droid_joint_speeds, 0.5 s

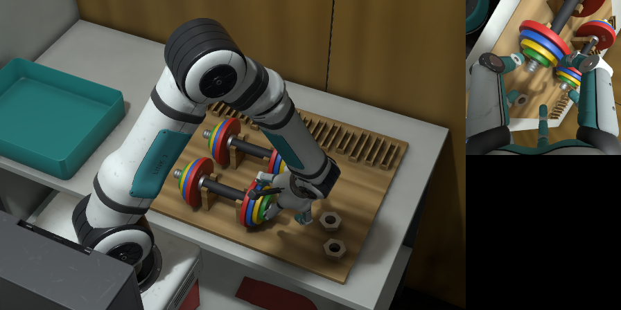R joints 40 26 129 60 40 -79, 460 -151 145, 38 41 -83, 91 -30 28, 103, tips 0 -62 147, 55 -17 147, 34 47 147, -34 47 147, -55 -18 147. Torso joints 737. Base. Camera -482 -537 1354, 60 33 -73, 45 -89 -3

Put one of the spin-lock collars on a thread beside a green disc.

[0.24, 0.17, -0.03, 0.40, 0.16, 0.79, 0.35, 0.000, 0.002, -0.001, 0.000, 0.000, 0.000, 0.000, 0.000, 0.000, 0.000, 0.000, 0.000, 0.000, 0.000, 0.000, 0.000, 0.000, 0.000, 0.000]
